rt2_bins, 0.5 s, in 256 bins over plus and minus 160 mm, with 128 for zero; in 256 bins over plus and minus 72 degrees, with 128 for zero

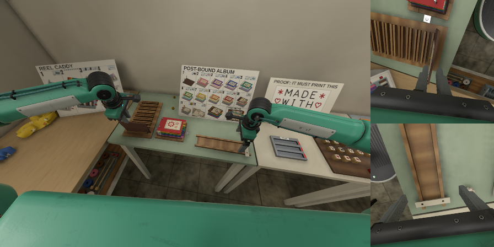R 478 -245 868, 2 -1 -100, 99 -12 2, 110. L 507 306 955, 20 4 -98, -98 4 -20, 17. Camera 132 5 1392, 64 4 -77, 6 -100 0

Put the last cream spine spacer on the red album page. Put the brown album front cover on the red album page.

0 118 87 116 128 128 128 0 128 128 128 128 128 128 216
